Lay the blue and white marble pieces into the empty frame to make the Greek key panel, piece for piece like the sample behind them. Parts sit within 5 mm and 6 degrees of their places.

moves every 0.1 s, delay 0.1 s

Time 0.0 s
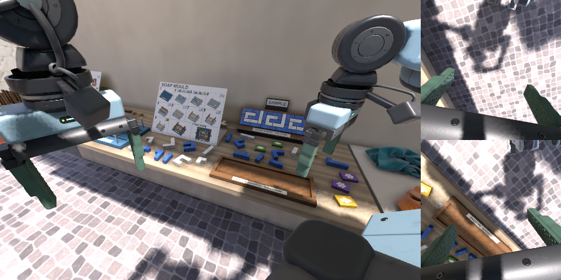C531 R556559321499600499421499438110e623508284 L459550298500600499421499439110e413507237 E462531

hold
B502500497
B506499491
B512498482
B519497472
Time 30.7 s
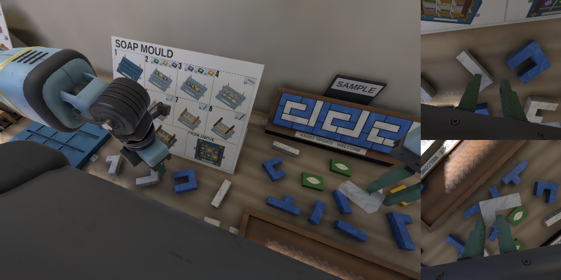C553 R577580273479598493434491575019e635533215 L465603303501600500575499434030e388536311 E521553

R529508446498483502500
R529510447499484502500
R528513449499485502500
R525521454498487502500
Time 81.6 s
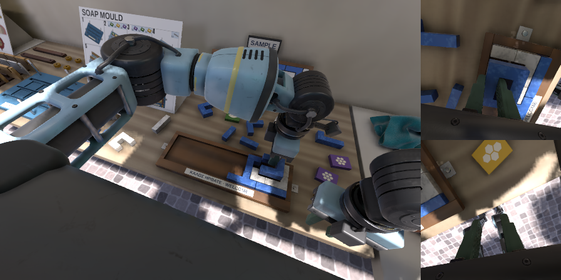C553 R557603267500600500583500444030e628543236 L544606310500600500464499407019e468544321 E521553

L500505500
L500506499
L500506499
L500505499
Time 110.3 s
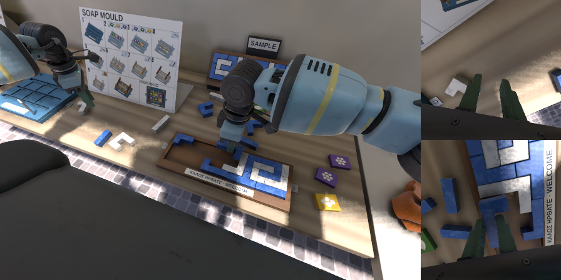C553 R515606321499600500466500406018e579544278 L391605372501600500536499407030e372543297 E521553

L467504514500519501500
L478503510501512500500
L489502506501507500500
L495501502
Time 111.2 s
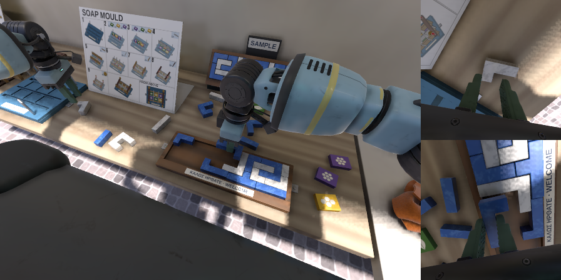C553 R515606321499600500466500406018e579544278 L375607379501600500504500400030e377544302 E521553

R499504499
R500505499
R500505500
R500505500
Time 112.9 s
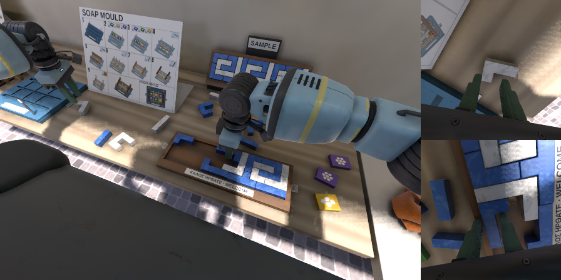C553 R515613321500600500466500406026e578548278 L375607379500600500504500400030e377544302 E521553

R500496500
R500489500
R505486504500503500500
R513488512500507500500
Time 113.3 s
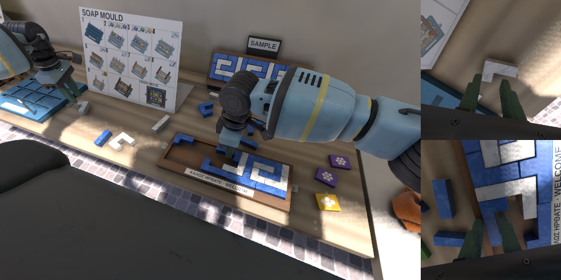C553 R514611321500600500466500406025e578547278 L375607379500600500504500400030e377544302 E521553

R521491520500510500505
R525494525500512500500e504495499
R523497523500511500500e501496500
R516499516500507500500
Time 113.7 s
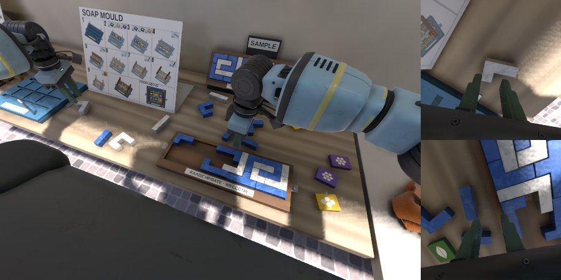C553 R522607329500600500453500412030e580544277 L375607379500600500504500400030e377544302 E521553

R509500509500504500500
hold
R501500501
hold
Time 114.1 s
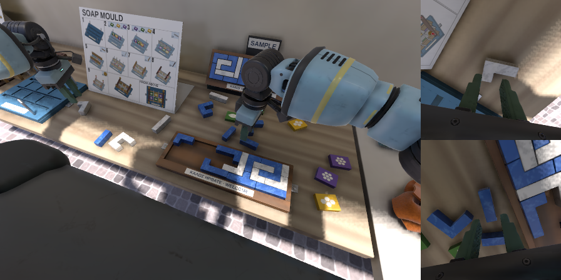C553 R527607334500600500447500415030e580545277 L375607379500600500504500400030e377544302 E521553

hold
R498504502
R496509503501499500500
R496514503
R498515502
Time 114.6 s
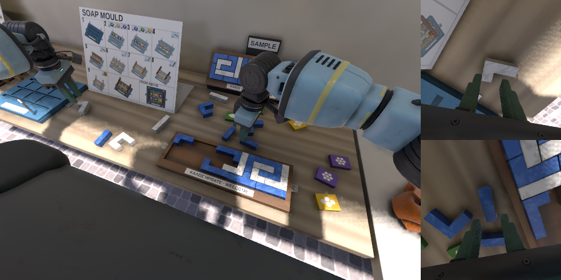C553 R526609335500600501448501415030e579546278 L375607379500600500504500400030e377544302 E521553

R499514501
R500511500
R500506500
hold
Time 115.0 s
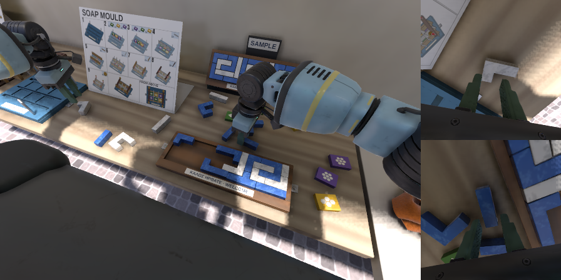C553 R526615335500600501448501415030e578549278 L375607379500600500504500400030e377544302 E521553

hold
R499500500500500500479
hold
R500500500
hold
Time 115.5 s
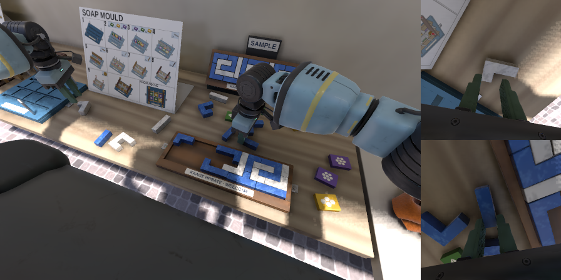C553 R526615335500600501448501415019e578549278 L375607379500600500504500400030e377544302 E521553

R500499500
R500493500
R500485500
R498476498500498500500
R494471494500497500500e501482501
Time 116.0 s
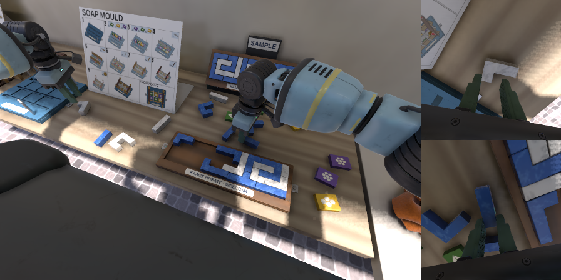C553 R526612335500600501448501415018e578548278 L375607379500600500504500400030e377544302 E521553

R486475485500495500500e501483501
R478483475499493499500e500488500 Le500497500
R471492468499492499500e496494501
R467498465500491500500e495498501
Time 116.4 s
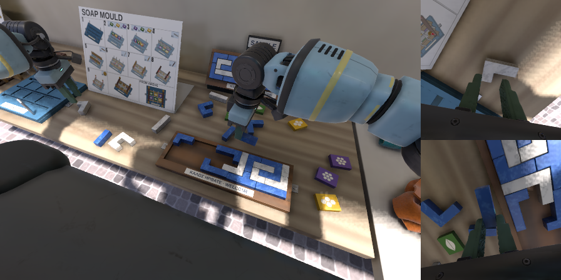C553 R520601328501600501454501411018e579541278 L375606379500600500504500400030e377544302 E521553

R470506468500492500500e493502502
R476510475499494500500
R487511486
R495510494500499500500
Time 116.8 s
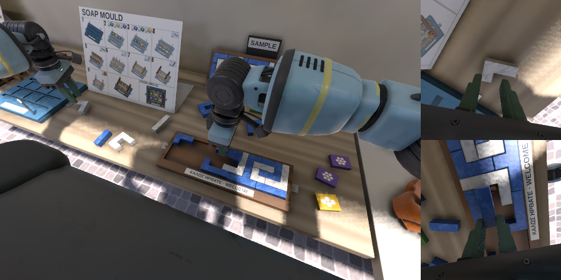C553 R508603315501600500465501406018e576541279 L375606379500600500504500400030e377543302 E521553

R499507498
hold
hold
R500500501
hold
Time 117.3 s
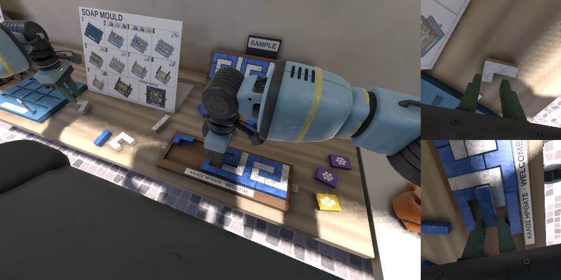C553 R506606313501600500465501406018e575543279 L375606379500600500504500400030e377543302 E521553

R499501501
R499503501
R500505501
R500506500
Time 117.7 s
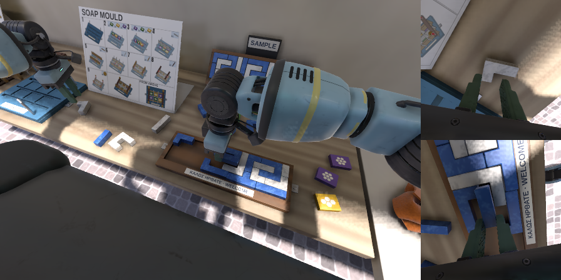C553 R506607314501600500465501406018e575544279 L375606379500600500504500400030e377543302 E521553

R501506500
R501506500
R501506500
R501506500
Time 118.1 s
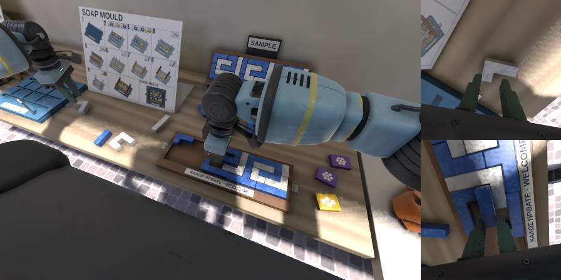C553 R506609314501600500465500406018e575545279 L375606379500600500504500400030e377543302 E521553

R500506500
R500506500
R500505500
R500504500
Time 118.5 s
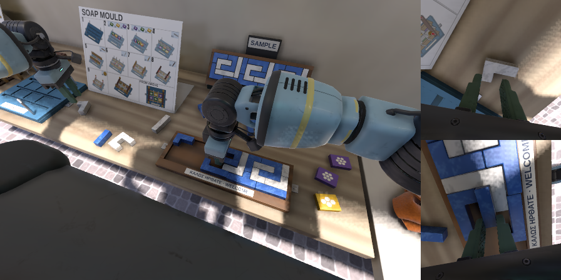C553 R506612314501600500465501406018e575547279 L375606379500600500504500400030e377543302 E521553

hold
hold
hold
L497504502
L495509503500500501500
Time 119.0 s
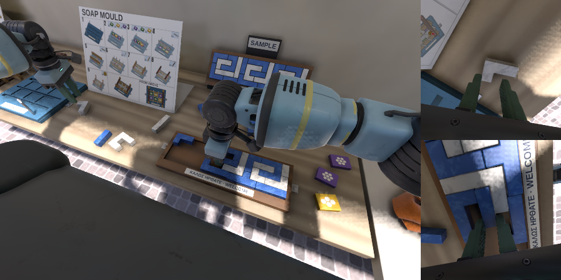C553 R506612314501600500465501406018e575547279 L375606379500600500504500400030e377543302 E521553

L495513503
L496514503
L498513502
R500501500500500500510 L500510500500500500480
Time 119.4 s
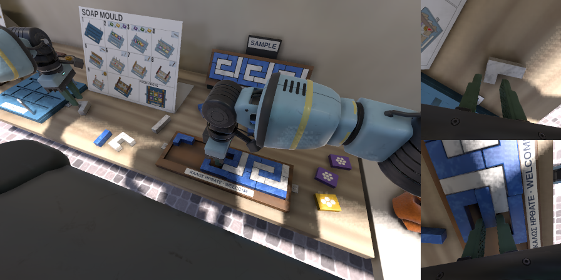C553 R506612314501600500465501406018e575547279 L373611380500600500504500400030e379545304 E521553

R500501500500500500507 L500506500
hold
hold
R500499500500499500500 L500499500
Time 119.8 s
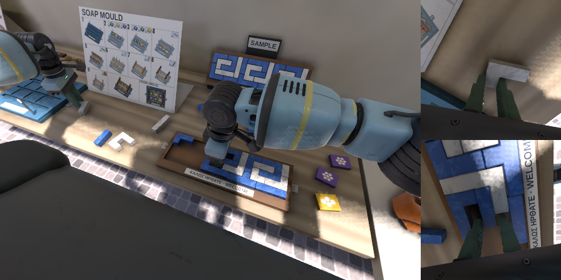C553 R506613314501600500465501406025e575547279 L373614380500600500504500400018e379546304 E521553

R500492501500498500500 L500492500
R501484503500495500500 L501483500
R504481512500483500500 L506475497500498500500
R507483523500470500505e496489501 L513473493499496500500
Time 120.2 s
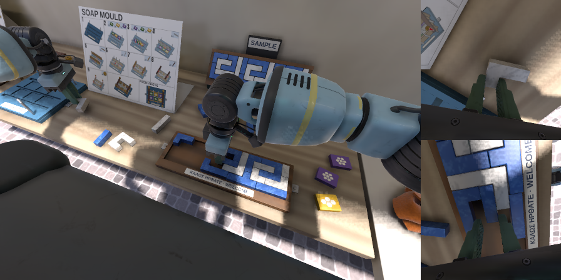C553 R507608315501600500472501404025e575546279 L374609380500600500505500400018e379545303 E521553

R509490530499461501500e493493502 L528477485500493500500
R510496531499458500500e490499502 L542485478500490499500
R510500531500456500500e489503502 L549493474500487499500
R509501531500457500500e486503502 L552497474499484499500
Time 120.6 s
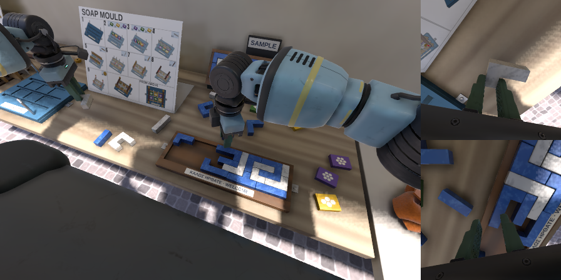C553 R511605328500600500529500404030e572543280 L387601373499600501517501401018e373542297 E521553

R510504530500461500500e484504503 L554500472499483500500
R508504528500468500500e483503501 L554499472500482499500
R506504521501478500500 L554500472500480499500
R504503514501486500500 L556500471499479499500
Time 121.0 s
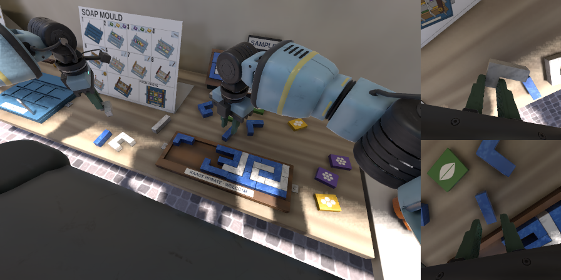C553 R514606340500600499573500432030e565545281 L409600360499600500542501409018e370542294 E521553

R503501508 L556500471499479499500
R501501503500498500500 L555501472500479499500e510496513
L555501472500480499500
R500500500 L555500472500480499500
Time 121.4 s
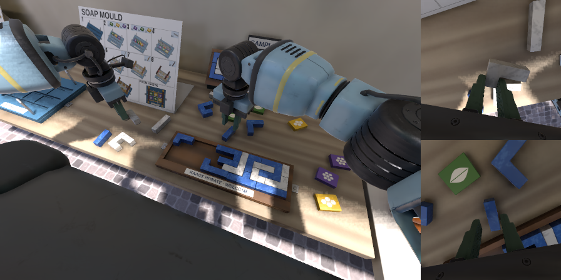C553 R515606343500600500579500439030e562545281 L433600348499600500568501426018e373541297 E521553

L554500472499481500500
L554500472499482500500
L554500472500483499500
L553502472500484499500
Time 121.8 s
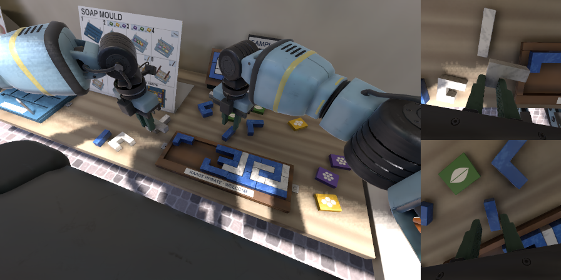C553 R515606343500600500579500439030e562545281 L453600337499600500583501445018e382540307 E521553

L547505475499488500500e536498524
L539508479500491500500e531499519
L524510488500494499500e520502511
L510512494
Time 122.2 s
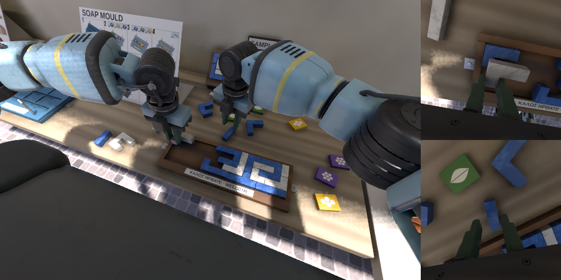C553 R515607343500600500579500439030e561545281 L475603325499600500592501462018e397541317 E521553

L502507499
hold
L500500500
hold
L500500500500499500500
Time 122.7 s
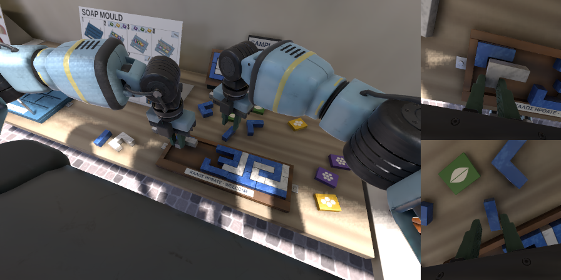C553 R515607343500600500579500439030e562545281 L476606324500600500593500463018e400542319 E521553

hold
L500500499500499500500
L500502499
L500504500
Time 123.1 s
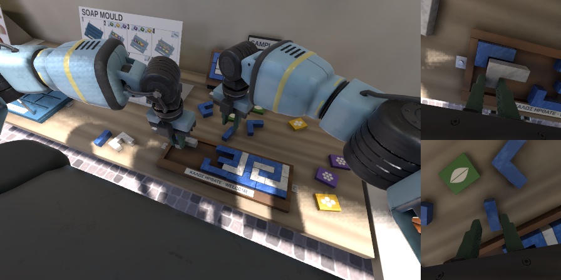C553 R515607343500600500579500439030e562546281 L476606324500600500593500464018e400542319 E521553

L500505500
L499505500
L499505501
L499505501
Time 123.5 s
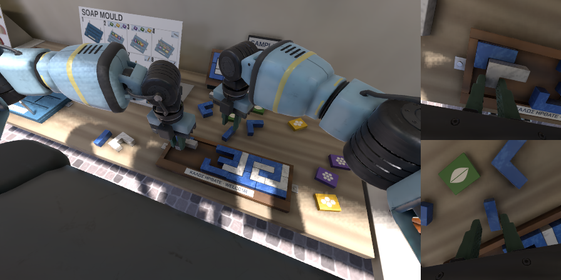C553 R515607343500600500579500439030e562546281 L476608324500600499593500464018e400543318 E521553

L500506501
L500506501
L500505500
L500505499
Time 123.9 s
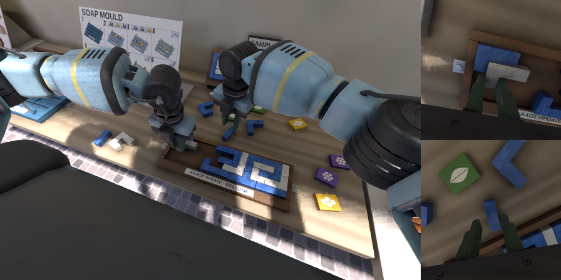C553 R515607343500600500579500439030e562546281 L476611325500600499593500464018e400544319 E521553

L500504499
hold
hold
R499504498
R498509496
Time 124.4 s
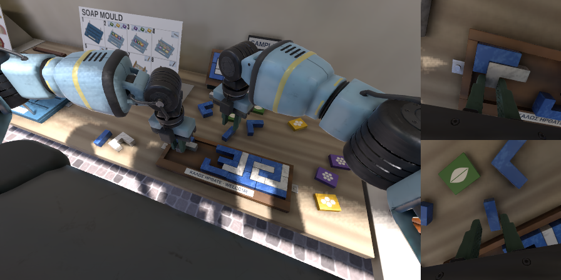C553 R515607343500600500579500439030e562546281 L476612325500600500593500464018e400545319 E521553

R498513495500501500500
R498515496
R499514498
R500510500500500500479 L500501500500500500510
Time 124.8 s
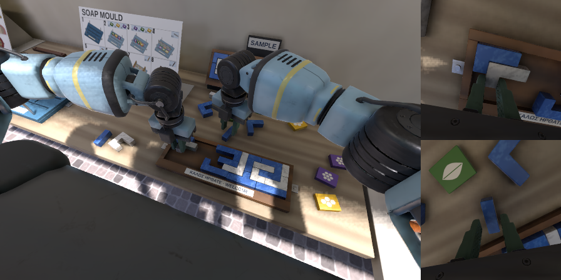C553 R514612341500600500578500438030e562548281 L476612325500600500593500464018e400545319 E521553

R500506500 L500501500500500500507
R500502500
hold
R500499500 L500499501
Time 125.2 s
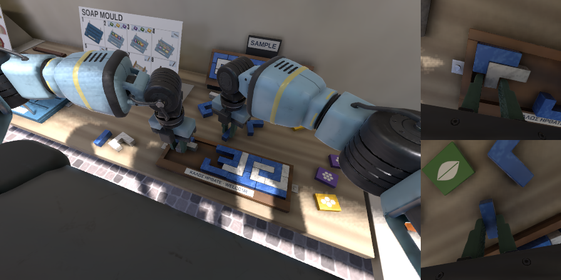C553 R514614341500600500578500438018e562550281 L476612324500600500593500464025e400545319 E521553

R500491500 L500492501500501500500
R499481499 L497484501500504500500
R496473495500497500500 L486482501500514500500
R491470489500493500500e507481499 L474485503500525500540
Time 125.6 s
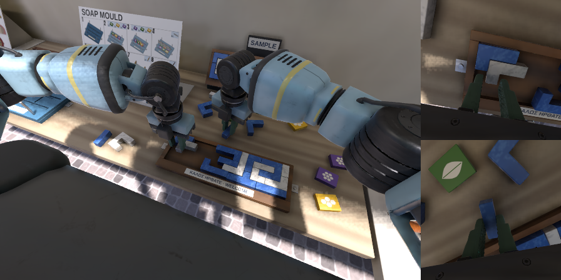C553 R514609341500600500579500438018e563548281 L475608325500600500591500459025e399543318 E521553

R481477476500488500500e508483499 L466490505500535500540
R472488464500484500500e507490499 L462495506500541500535
R470499461500483500500 L463498506500544500500
R474506466500486500500 L465500505500545500500
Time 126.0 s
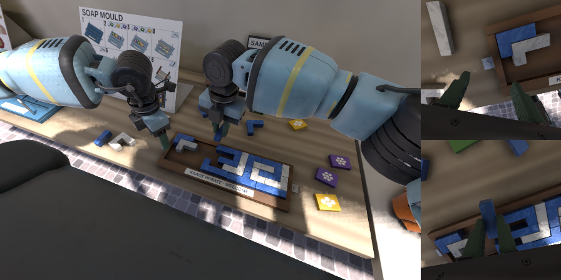C553 R505601329500600501589500455018e566542281 L460604327500600500558500419070e387542311 E521553

R483512479499492500500 L466501505501545500500
R493513491499496500500 L465501506501545501500
R498509498 L464501506500545501500
L464501506500543501500
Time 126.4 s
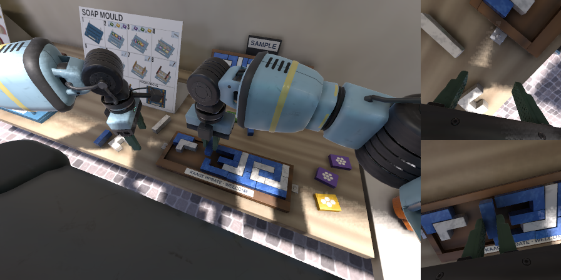C553 R499606321500600500594500465018e565544281 L445604330500600500495500400070e376543300 E521553

R500500500 L466501505500537500500
L469502505500530500500
L477502503500520500500
L484502502500511501500
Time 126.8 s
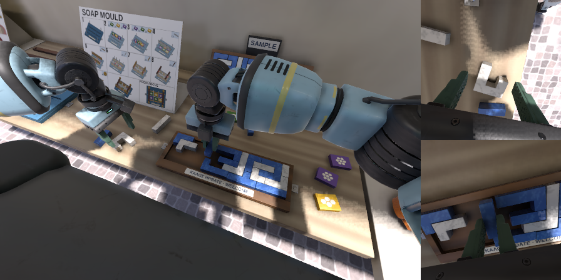C553 R499606321500600500594500465018e565545281 L431605332500600500447500415070e367543290 E521553

L492501501500505501500
hold
hold
hold
R501500499500499500500
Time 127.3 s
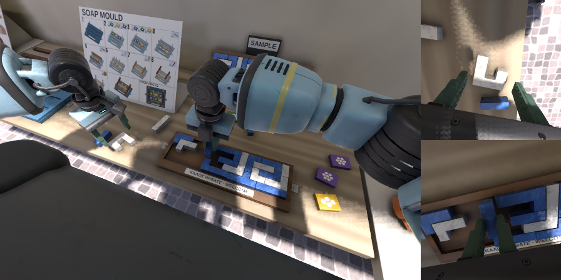C553 R499606321500600500594500465018e565545281 L428605333500600500441500419070e366543287 E521553

hold
R501502500
R501504500
R500506500
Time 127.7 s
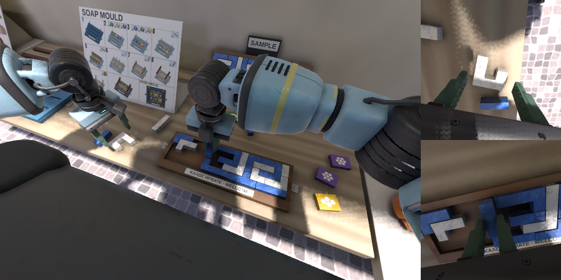C553 R499607321500600500594500466018e565545281 L428605333500600500441500419070e366543287 E521553

R500506499
R500505498
R500505498
R500505499
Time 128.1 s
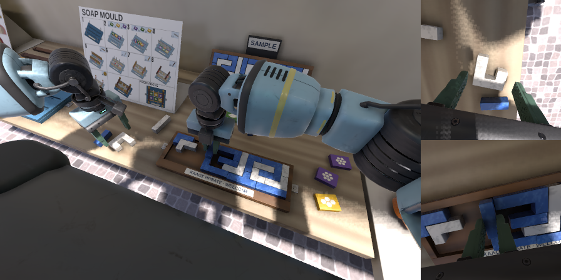C553 R499609320500600500594500466018e566546281 L428605333500600500442500419070e366543287 E521553

R500506499
R500506500
R500505500
R500504500
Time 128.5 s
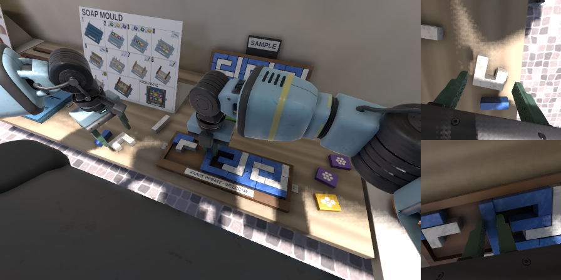C553 R499612320500600500594500466018e566548281 L428605333500600500442500419070e366543287 E521553

hold
hold
L498505502
L496509503
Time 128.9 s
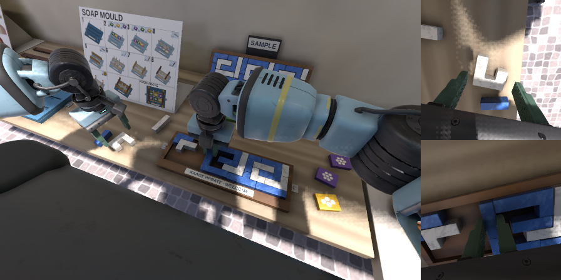C553 R499612320500600500594500466018e566548281 L428605333500600500441500419070e366543287 E521553

L496513503
L497515502500500499500
L498514501
L499511500500500500500
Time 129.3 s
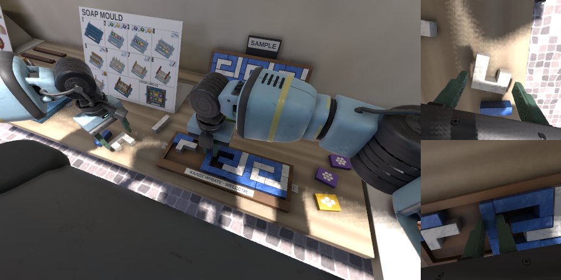C553 R499612320500600500594500466018e566548281 L427610334500600500441500419070e366544287 E521553

L500506500
R500501500500500500510 L500502500500500500478
R500501500500500500507
R500500500 L500500500
